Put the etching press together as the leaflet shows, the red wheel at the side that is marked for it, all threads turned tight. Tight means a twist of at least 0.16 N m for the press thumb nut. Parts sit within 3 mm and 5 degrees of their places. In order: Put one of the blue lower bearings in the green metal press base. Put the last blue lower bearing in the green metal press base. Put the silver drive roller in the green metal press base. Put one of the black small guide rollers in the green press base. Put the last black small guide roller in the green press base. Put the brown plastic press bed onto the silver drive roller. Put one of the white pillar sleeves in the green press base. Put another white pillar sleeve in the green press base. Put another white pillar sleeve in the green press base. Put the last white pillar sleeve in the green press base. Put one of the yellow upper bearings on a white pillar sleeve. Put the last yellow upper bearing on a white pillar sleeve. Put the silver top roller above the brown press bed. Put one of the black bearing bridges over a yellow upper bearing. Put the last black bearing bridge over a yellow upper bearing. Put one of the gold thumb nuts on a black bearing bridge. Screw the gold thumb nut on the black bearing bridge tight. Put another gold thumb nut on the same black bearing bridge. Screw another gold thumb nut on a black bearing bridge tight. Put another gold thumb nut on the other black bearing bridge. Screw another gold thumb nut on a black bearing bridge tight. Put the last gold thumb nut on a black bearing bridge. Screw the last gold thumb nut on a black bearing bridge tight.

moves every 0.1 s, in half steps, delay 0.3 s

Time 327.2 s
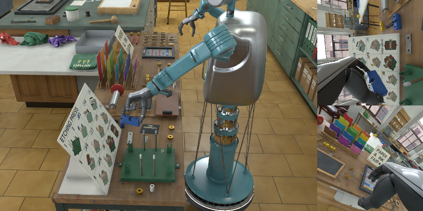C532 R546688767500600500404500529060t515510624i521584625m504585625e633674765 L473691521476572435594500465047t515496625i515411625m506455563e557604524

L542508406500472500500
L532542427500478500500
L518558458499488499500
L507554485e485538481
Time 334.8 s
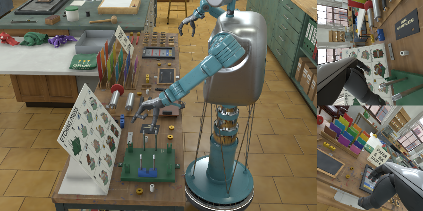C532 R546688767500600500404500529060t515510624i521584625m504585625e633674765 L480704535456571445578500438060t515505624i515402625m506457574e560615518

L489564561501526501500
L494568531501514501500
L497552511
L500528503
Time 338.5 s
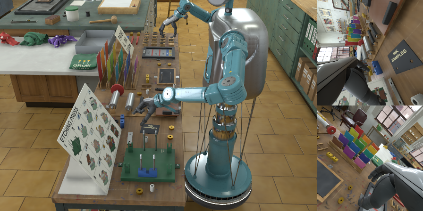C532 R515688761500600500400500503060t515510624i521584625m504585625e599674782 L472719568435572474537500407062t515506624i515401625m506457574e570656521

L442502544498524501500
L459502534500518500500
L477500520501512502500
L490502508
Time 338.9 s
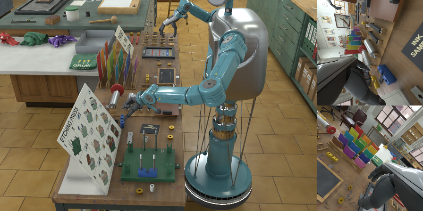C532 R515688761500600500400500503060t515510624i521584625m504585625e599674782 L455720581431572489515500401062t515506624i515401625m506457574e552663529

L498500501
hold
hold
hold
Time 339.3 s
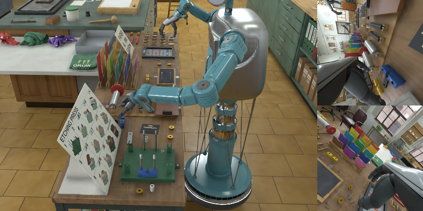C532 R515688761500600500400500503060t515510624i521584625m504585625e599674782 L451720584430571495508500400062t515506624i515401625m506457574e546667533

hold
L506516499
L512534500501500497500
L514548501501502497500
L514554501t500497500i500504500
L510550501t500491500i500509500
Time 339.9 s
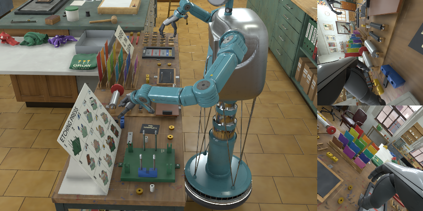C532 R515688761500600500400500503060t515510624i521584625m504585625e599674782 L451722584430571495508500400062t515506624i515401625m506457574e547667533

L504540500t500495501i500503501
L503522501t500492501i500508501m500500499
L501508502t501481500i502519500m500500497
Lt501471498i502530498
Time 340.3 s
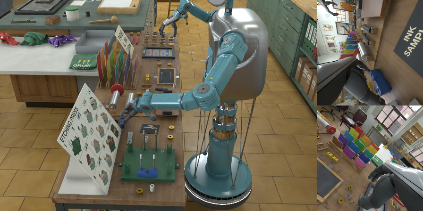C532 R515688761500600500400500503060t515510624i521584625m504585625e599674782 L454732585431572495507500400055t515502624i515406625m506457574e548672535

L500500500t501470497i502529497m500500497
Lm500500497
Lm500500497
Lm500500497
Lm500500497
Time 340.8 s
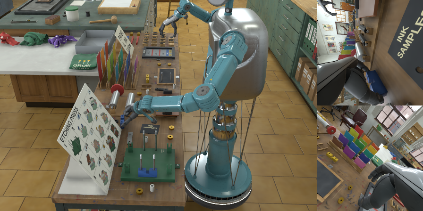C532 R515688761500600500400500503060t515510624i521584625m504585625e599674782 L454735585431572495507500400047t515496625i515411626m506456571e548674536

hold
Lt502471497m500500497
L500496500
L500480500
L501460497500498500500t501471497m500499498e498468485
L506434490500492500500e506448474
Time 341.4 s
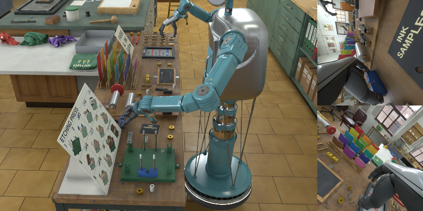C532 R515688761500600500400500503060t515510624i521584625m504585625e599674782 L454735585431572495507500400047t515496625i515411626m506456565e548674536

L513416479499482498500e520444466
L525424463499472498500e540458464
L534442454500462500500e553480468
L536448446500454500500e558486472
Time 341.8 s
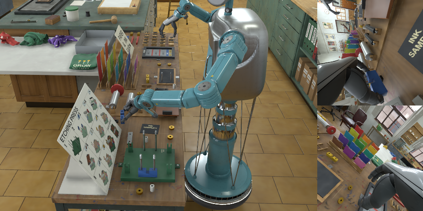C532 R515688761500600500400500503060t515510624i521584625m504585625e599674782 L455725583431572492511500401047t516496625i515411626m506455563e548667532

L540446432500444500500
L547444419500436500500
L551442415501432502500
L551442415501432502500
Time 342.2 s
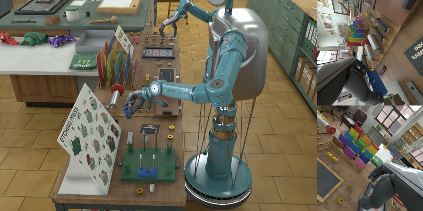C532 R515688761500600500400500503060t515510624i521584625m504585625e599674782 L462712572437572472539499408047t516496625i515411626m506455563e558661526

L549442416500432500500
L548444414500430500500
L549446411500430500500
L548458414500434500500
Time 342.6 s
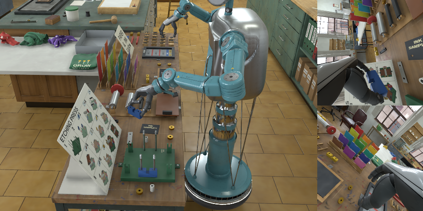C532 R515688761500600500400500503060t515510624i521584625m504585625e600674782 L474699553457572446578500437047t516496625i515411626m506455563e569652521

L541496425499442498500
L531532444499456498500
L517550468499476498500
L508546489500490500500
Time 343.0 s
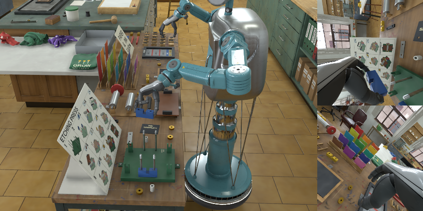C532 R515688761500600500400500503060t515510624i521584625m504585625e600674782 L485690534486572432598501481047t516496625i515411626m506455563e573644519

L502526499
hold
hold
hold
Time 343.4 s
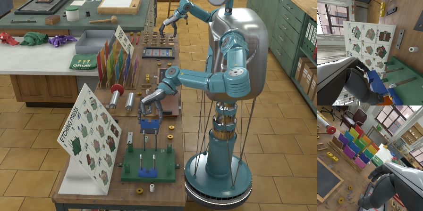C532 R515688761500600500400500503060t515510624i521584625m504585625e600674782 L489698528498572431600500497047t516496625i515411626m506455563e573647520

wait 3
L501510502499502498500
L500520504497502499500
L499520503
L500514500
L500510500
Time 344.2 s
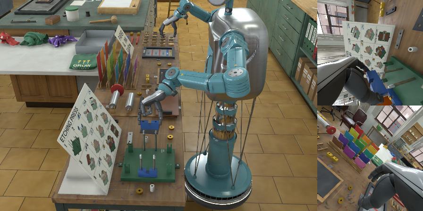C532 R515688761500600500400500503060t515510624i521584625m504585625e600674782 L489699528498572430600500496047t516496625i515411626m506455563e572647520

L500510500
L500508500
hold
hold
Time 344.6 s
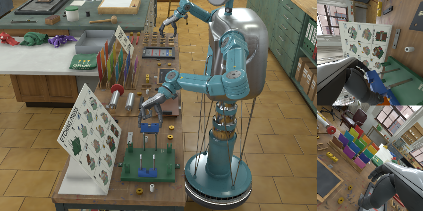C532 R515688761500600500400500503060t515510624i521584625m504585625e600674782 L489703529497571430600500496047t516496625i515411626m506455563e572649520

hold
L500508500
L500518500
L501522502
L501518502
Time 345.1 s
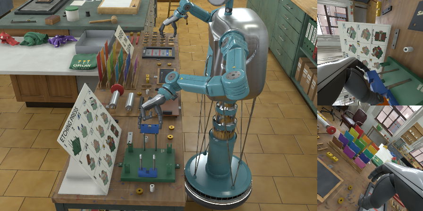C532 R515688761500600500400500503060t515510624i521584625m504585625e600674782 L489704529497571430600500496047t516496625i515411626m506455563e572650520

hold
L500502500
hold
hold
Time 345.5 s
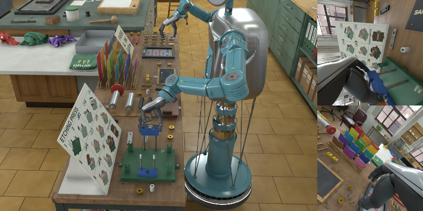C532 R515688761500600500400500503060t515510624i521584625m504585625e600674782 L489708529497571430600500496047t516496625i515411626m506455563e571651520

L500514500
L500530500
L500548500
L500560500
L501564502
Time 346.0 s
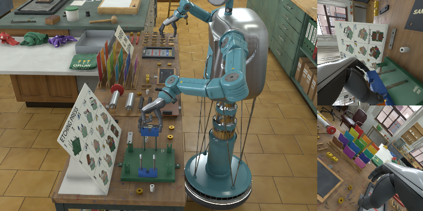C532 R515688761500600500400500503060t515510624i521584625m504585625e600674782 L489710529497571430600500496047t516496625i515411626m506455563e571653521

L503562501
L502552499
L500540500t500478499i502522499
L501522502t500493500i501507500
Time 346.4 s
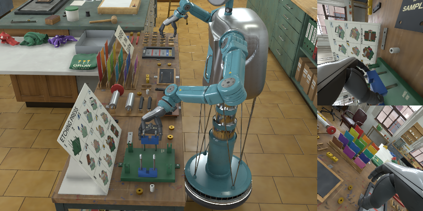C532 R515688761500600500400500503060t515510624i521584625m504585625e600674782 L489721529498571430600500496047t516496625i515411626m506455563e569658522

L500508500t500501500i500499500
L500502500t500501500i499499500
Lt500502500i500499500
Lt500502500i500499500
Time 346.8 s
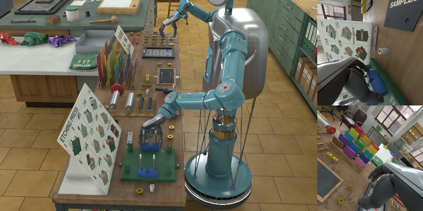C532 R515688761500600500400500503060t515510624i521584625m504585625e600674782 L489730529497571430600500496048t516496625i516410626m506455563e569663523

Lt500505500i500496500m500500502
Li500495500m500501506
Lt500504500i500496500m500500506
Lm500500506
Li500499500m500500505
Lm500501504
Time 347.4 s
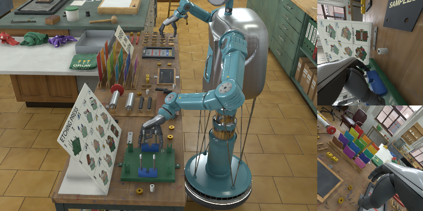C532 R515688761500600500400500503060t515510624i521584625m504585625e600674782 L489730529497571430600500496057t516502625i515404626m506456565e569663523

Lm500500503
hold
Lm500500501
L500498500
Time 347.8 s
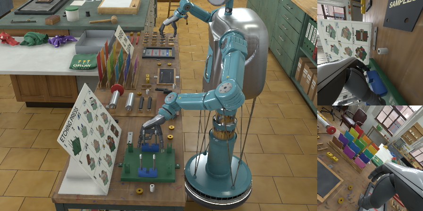C532 R515688761500600500400500503060t515510624i521584625m504585625e600674782 L489730529497571430600500496060t516504625i515402626m506457573e569663523

L500484500
L499464503
L497440506
L492424514504500500500
L480432538509500500500
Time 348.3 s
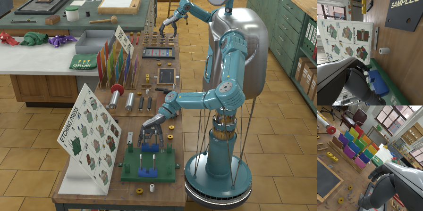C532 R515688761500600500400500503060t515510624i521584625m504585625e600674782 L489728529497571430600500496060t516504625i515402626m506456574e569662523

L470452558513500499500e469512510
L471474555513500499500e467522514
L478484539509500500500e475520512
L489494522e485510506
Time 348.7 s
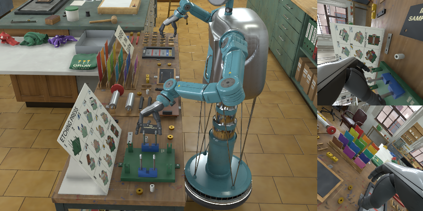C532 R516688761500600500400500503060t515510624i521584625m504585625e600674782 L486714535497574433600500496060t516504625i515402626m506456574e568658522

hold
hold
hold
Lm500500501
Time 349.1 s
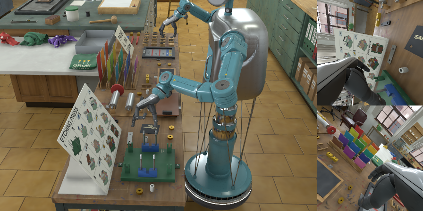C532 R515688761500600500400500503060t515510624i521584625m504585625e599674782 L482711542498578437600500496060t516504625i515402626m506456574e563661524

Lt500502500i503497500m499499512
Lt500505499i506495499m498486534
Lt500506499i507494499m499463546
Lt500506499i506495499m501443536
Lm502452515
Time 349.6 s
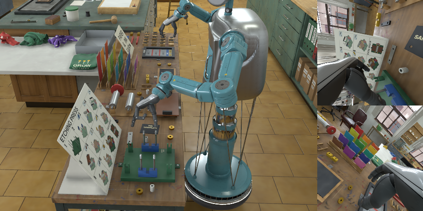C532 R515688761500600500400500503060t515510624i521584625m504585625e599674782 L482711542498578437600500496065t515507625i518399626m505455590e563661524

Lm502472502
hold
hold
hold
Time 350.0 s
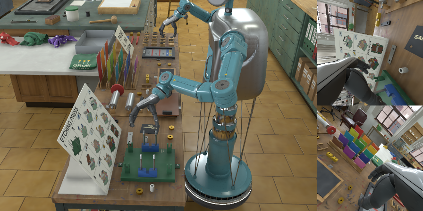C532 R515688761500600500400500503060t515510624i521584625m504585625e599674782 L482711542498578437600500496096t516512623i524394624m506400626e563661524

hold
L491500517504500500500t499489502i500506501m500505500
L481502536509500500500t499483502i500511501m500511500
L469504559513500499500t500484501i500511500m500511499
L460504577518500499500t500489500i500507499m500511500
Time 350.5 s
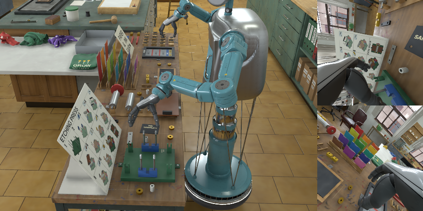C532 R515688761500600500400500503060t515510624i521584625m504585625e599674782 L482712543498579438600500496096t515510623i524396625m507395626e562662525

L452506595522500499500t500497500i500508499m500512500
L447506603524500498500t500498500i500501500m500502500
L446506608525500500500t500490500i500503501m500502500
L444506609525500500500t500498500i500503500m500502500
